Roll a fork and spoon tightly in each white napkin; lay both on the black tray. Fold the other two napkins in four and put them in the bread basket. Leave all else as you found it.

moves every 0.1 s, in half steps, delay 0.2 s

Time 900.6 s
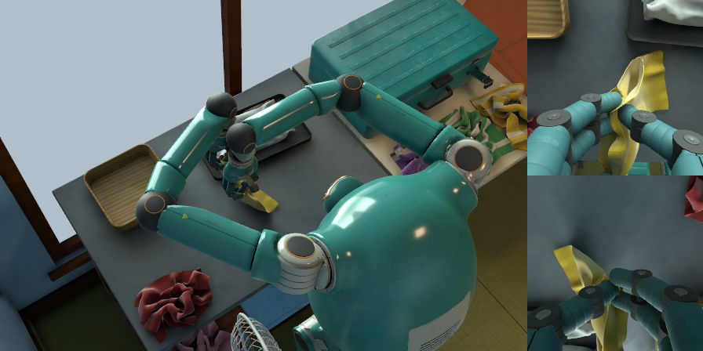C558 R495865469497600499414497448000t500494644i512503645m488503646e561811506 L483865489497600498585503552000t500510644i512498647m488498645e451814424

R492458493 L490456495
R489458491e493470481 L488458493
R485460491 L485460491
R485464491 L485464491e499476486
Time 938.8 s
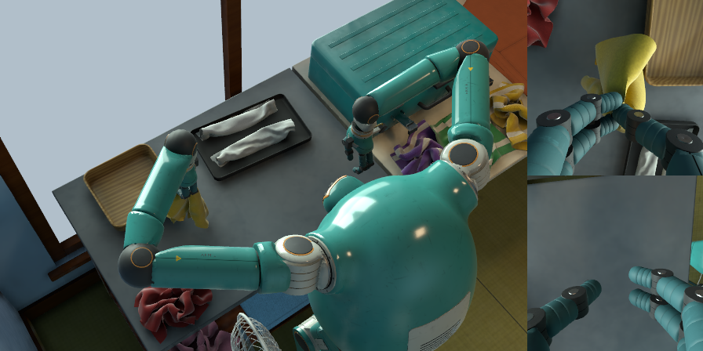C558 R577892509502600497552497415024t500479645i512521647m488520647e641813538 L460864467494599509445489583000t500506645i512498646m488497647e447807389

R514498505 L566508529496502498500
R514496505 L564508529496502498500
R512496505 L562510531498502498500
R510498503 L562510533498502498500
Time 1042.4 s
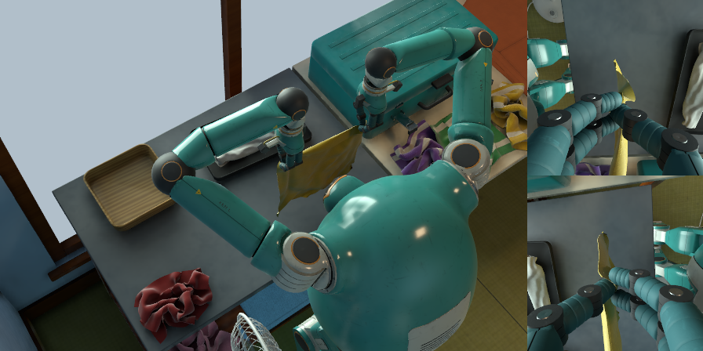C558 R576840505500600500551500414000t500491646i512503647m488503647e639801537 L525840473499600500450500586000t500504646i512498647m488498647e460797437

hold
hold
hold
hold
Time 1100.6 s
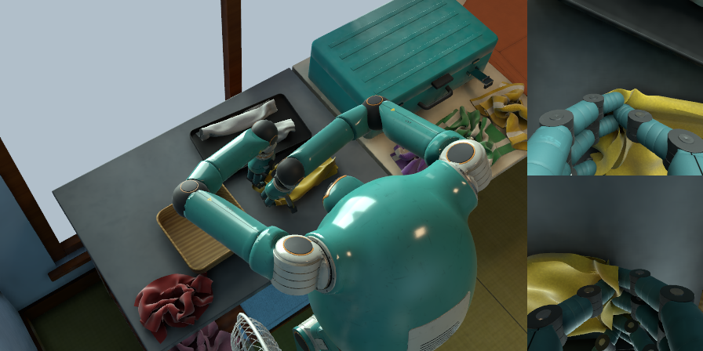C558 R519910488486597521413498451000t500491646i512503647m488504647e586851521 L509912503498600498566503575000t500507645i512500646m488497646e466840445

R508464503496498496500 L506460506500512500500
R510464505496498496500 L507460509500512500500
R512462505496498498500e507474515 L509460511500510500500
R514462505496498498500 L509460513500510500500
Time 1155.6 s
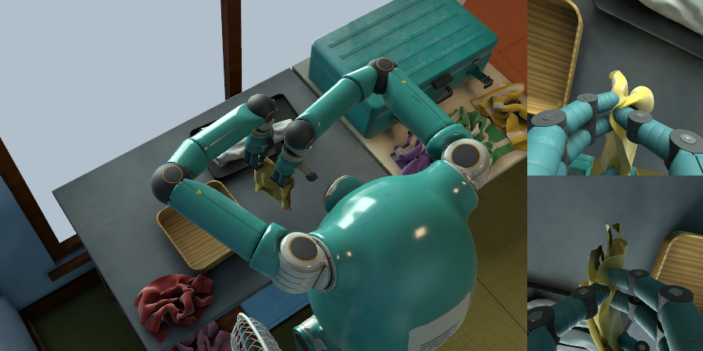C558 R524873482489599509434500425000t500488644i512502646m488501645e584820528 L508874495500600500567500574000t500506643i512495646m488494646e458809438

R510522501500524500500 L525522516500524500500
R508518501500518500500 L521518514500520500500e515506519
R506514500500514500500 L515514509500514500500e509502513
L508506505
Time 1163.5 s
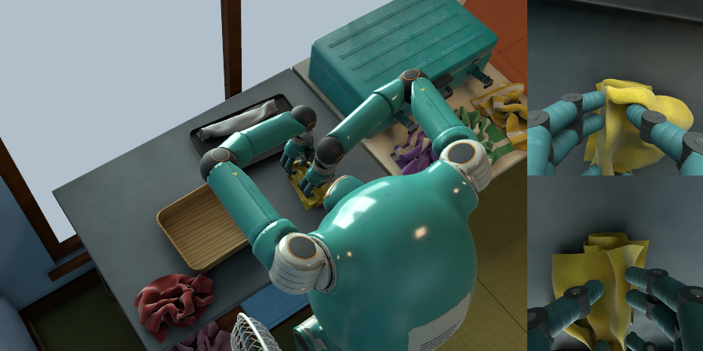C558 R548906495492599512417500444023t500479645i512519646m488519646e609839535 L536906512500600500583500556022t500521645i512481646m488481646e482830462

Rt500501500
hold
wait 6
R500484498498500498500 L498484502
R502466498496500496500 L498468504
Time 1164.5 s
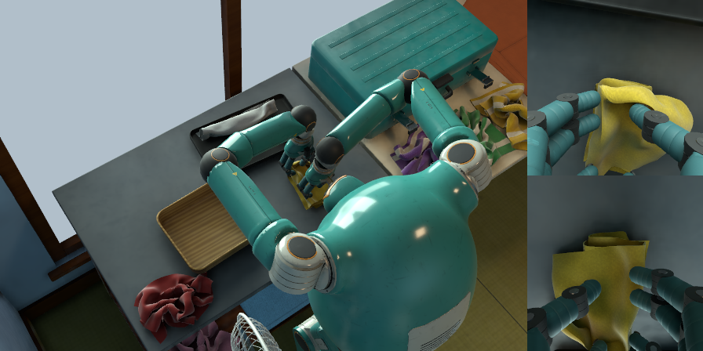C558 R548906495492599512417500444025t500479646i512521647m488521646e609839535 L536906512500600500583500556025t500522646i512479647m488479646e482830462

R502458498494500496500 L498458504
R502462496494500496500 L498460502
R502462496494500498500 L498462502
R502464496494500498500 L498464504
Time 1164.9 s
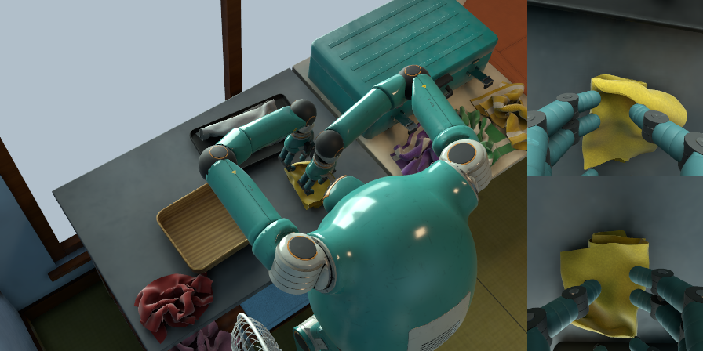C558 R548899494495599508417500444025t500479646i512521647m488521646e609836536 L535899512500600500583500556025t500522646i512479647m488479646e482827462

R500478498 L498476504
hold
R500500502 L500500500
hold
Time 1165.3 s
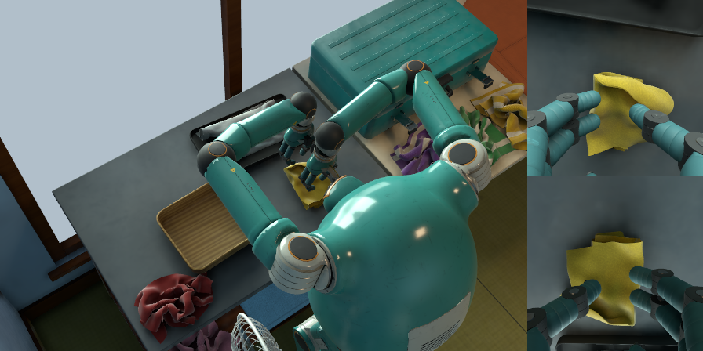C558 R549893494496600505417500444025t500479646i512521647m488521646e609832536 L535893513500600500583500556025t500522646i512479647m488479646e481823462

hold
hold
R502500502500492498500t500504500i500495500m500495500 L494500496502492500500
R506500504498482498500 L489498491500484500500
R510500507498474498500t500502500i500499500m500499500 L485498489500480500500
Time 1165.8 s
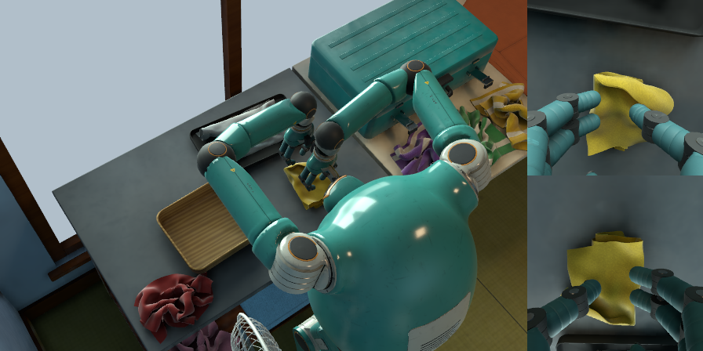C558 R549893494496600506417500444025t500479646i512521647m488521646e609832536 L535893513500600500583500556025t500522646i512479647m488479646e481823462

R511500509496470498500t500508498i500495499m500495499 L483498485500476500500
R509500509496468498500t500501500i500499500m500499500 L481498484500474502500
R509500509496468498500 L481496484498472502500
R509502509498468498500 L483498485498472500500
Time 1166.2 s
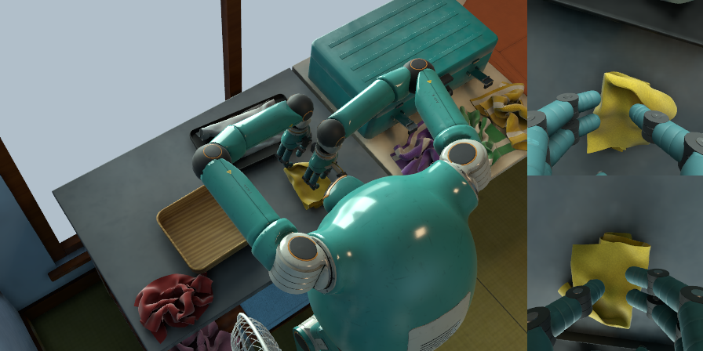C558 R550893495497600503428500430018t500483645i512517646m488517646e611831537 L532893510500600500574500567025t500522646i512479647m488479646e478822460

R509502509498470498500 L485498485500474500500
R507500509496470498500e512486505 L485500485500474502500
R507500509496468498500 L485500485500472502500e487490491
R507500511498468498500 L487500485498472500500
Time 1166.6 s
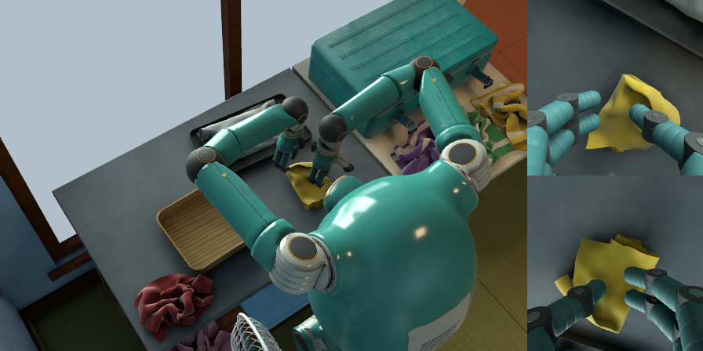C558 R552893497498600501446500416015t500483646i512516646m488516646e615830538 L528892507499600499559501581025t500522646i512479647m488479646e474822457

R507502511500468500500 L487498485498472500500
R507504509500468500500 L487500485500472500500
R507506509500468500500 L487502485500472500500
R505508510500468500500 L487502483500472500500
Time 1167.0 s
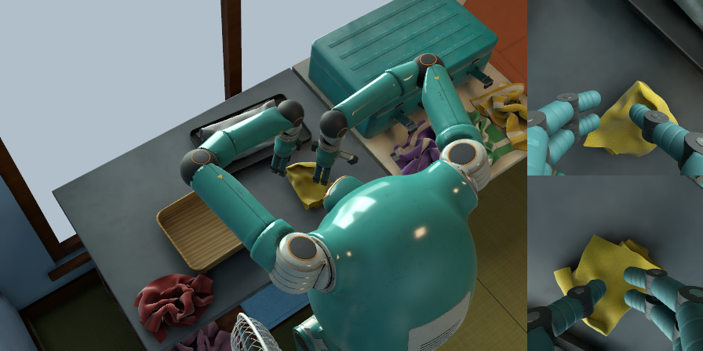C558 R554893499499600499468498405015t500483646i512516646m488516646e617828539 L525892504499600498541502591025t500522646i512479647m488479646e472821455

R505510510500468500500 L489502483500472500500
R505512508500468500500 L489502483500472500500
R505514508500468500500 L491502483500472500500
R505516508500468500500 L493502483500472500500
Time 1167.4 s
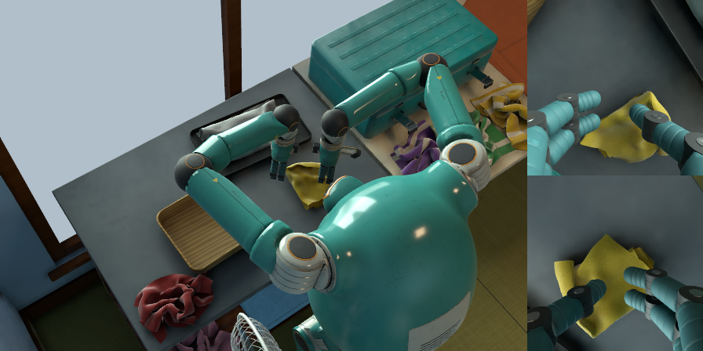C558 R555895501500600498491498400015t500483646i512516646m488516646e619828539 L523892500499600498521502598025t500522646i512479647m488479646e468821452

R505516510500468500500 L493502485498470500500
R503518510500468500500 L495502486498470500500
R503518508500468500500 L499502488500472500500
R504520506500472500500 L501504490500472500500
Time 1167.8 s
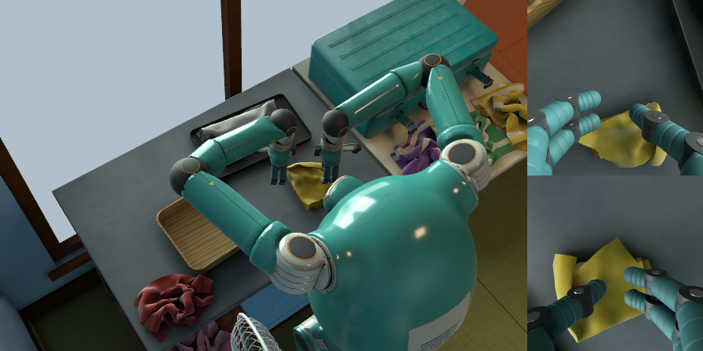C558 R557898503500600498516498401015t500483646i512516646m488516646e620828539 L521893497499600498499502600025t500522646i512479647m488479646e466821449

R504522506500476500500 L503504490500470500500
R502528504500482500500 L505506490500470500500
R502534504500488500500 L505506490500468500500
R504540504500490500500 L507508490500468498500
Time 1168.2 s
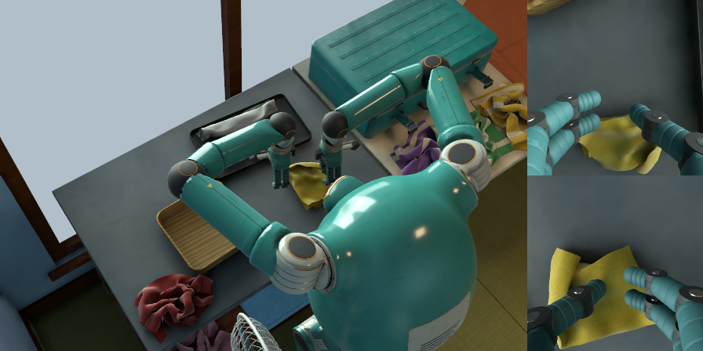C558 R557903504501600498536498407015t500483646i512516646m488516646e621830539 L521893494500600497477503597025t500522646i512479647m488479646e465822448

R502542504500490500500 L507508488500470498500
R500536502500492500500 L505508490500474500500
R500528500 L504506494500482500500
R502514502500498502500 L502504498500490500500
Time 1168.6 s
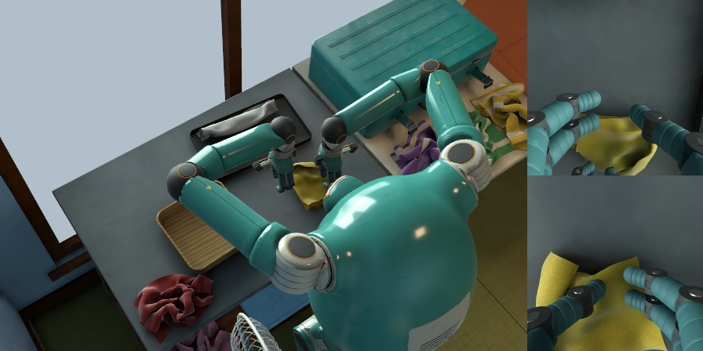C558 R558911505502600498544497410015t500483646i512516646m488516646e621834538 L522895492501600497456503590025t500522646i512479647m488479646e464824447

hold
R500500500 L500500500
hold
hold
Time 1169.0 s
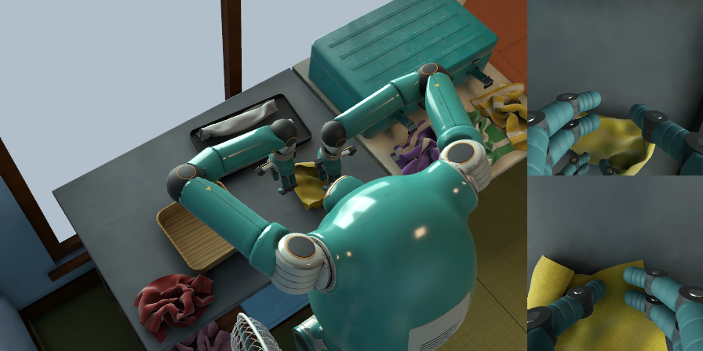C558 R558915506501600498546498411015t500483646i512516646m488516646e622836538 L523896491501600498447503585025t500522646i512479647m488479646e464825447

hold
hold
R500504500
R500508500500502498500
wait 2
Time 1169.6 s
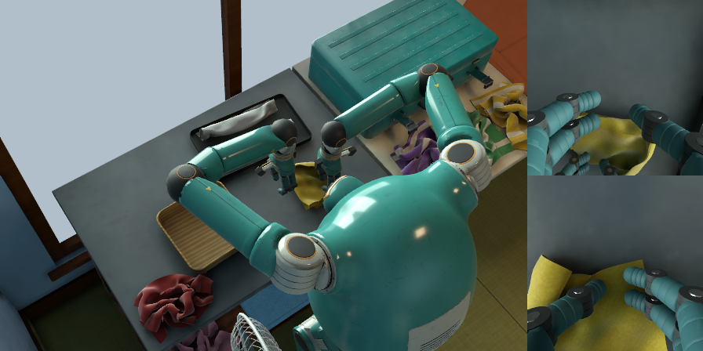C558 R558915506501600498546498411015t500483646i512516646m488516646e622836538 L523896491501600498448503585025t500522646i512479647m488479646e464825447

hold
hold
R500502500
hold
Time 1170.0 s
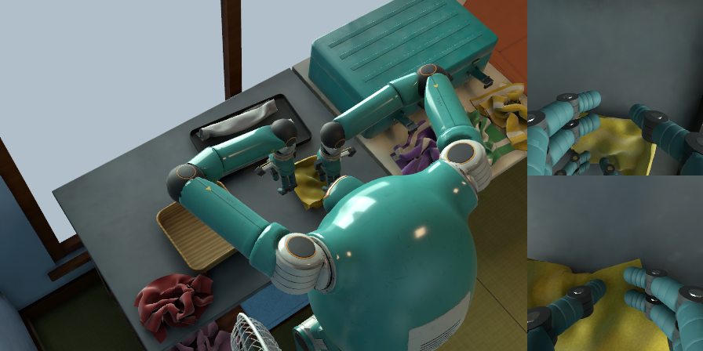C558 R558915505502600498545497411015t500483646i512516646m488516646e621837538 L523896491501600498448503585025t500522646i512479647m488479646e464825447

R500504500
Rt500499500
hold
hold
hold
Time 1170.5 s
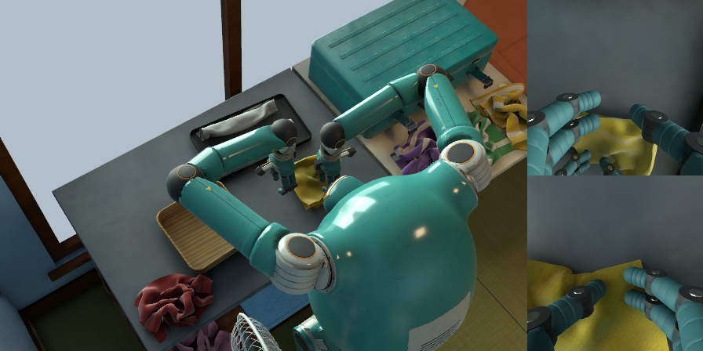C558 R558916505502600498545497411016t500483645i512516646m488516646e621837538 L523896491501600498448503585025t500522646i512479647m488479646e464825447

hold
R502502502
R508502507m500501501
R515502509
R519502512
R519502512
R517502511
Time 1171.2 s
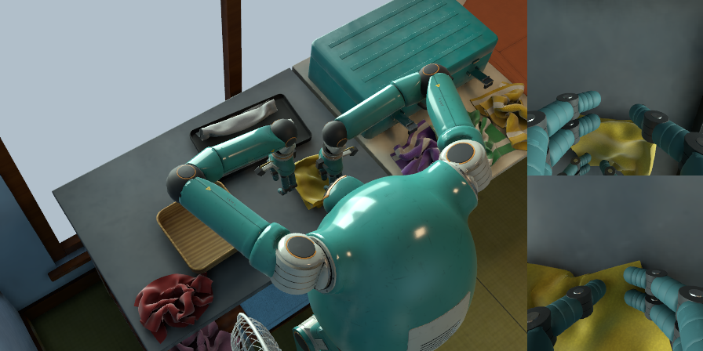C558 R560916507502600498545497411016t500483645i512516646m488516647e623837538 L523896491501600498448503585025t500522646i512479647m488479646e464825447

R517504511
R519502512
R519502512
R519504512
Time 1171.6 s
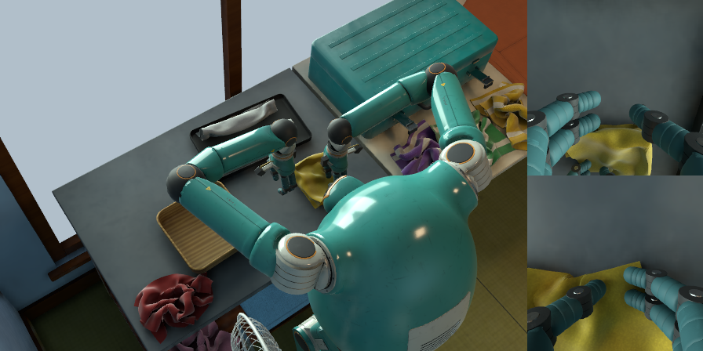C558 R563916509501600498545497411016t500483645i512516646m488516647e627836538 L523896491501600498448503585025t500522646i512479647m488479646e464825447

R519502512
R519502512
R517504511
R517504511t500499501
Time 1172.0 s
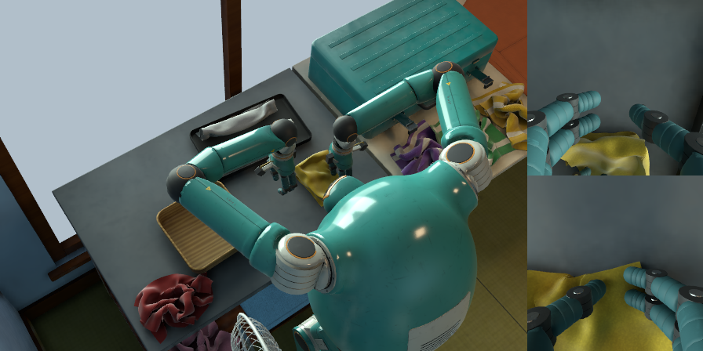C558 R567916511502600498545497411016t500483645i512516646m488516647e631834538 L523896491501600498448503585025t500522646i512479647m488479646e464825447

R519502512
R519502512m500501500
R519504512
R519504512
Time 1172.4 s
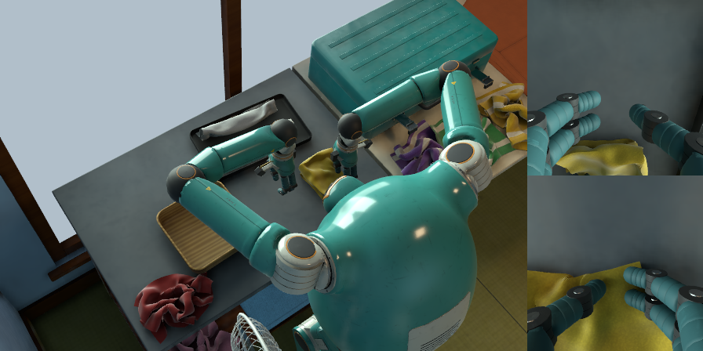C558 R571916513502600498545497411016t500483646i512516646m488516647e635833538 L523896491501600498448503585025t500522646i512479647m488479646e464825447

R519502514
R517502511500500500500
R515504511
R510502507
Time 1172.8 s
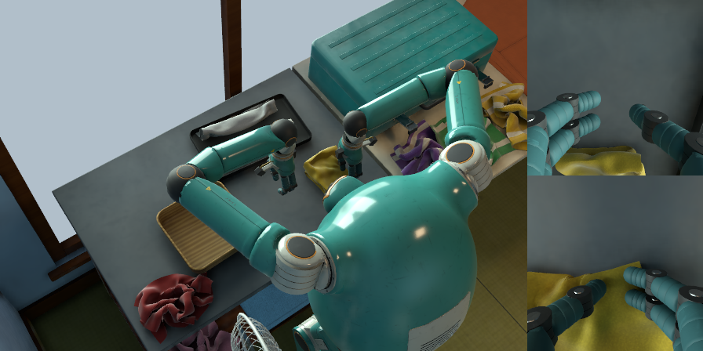C558 R574916516502600498545497411016t500483646i512516646m488516647e639832538 L523896491501600498448503585025t500522646i512479647m488479646e464825447

R506502502t500498500
L500500500
hold
Rm500499500
hold
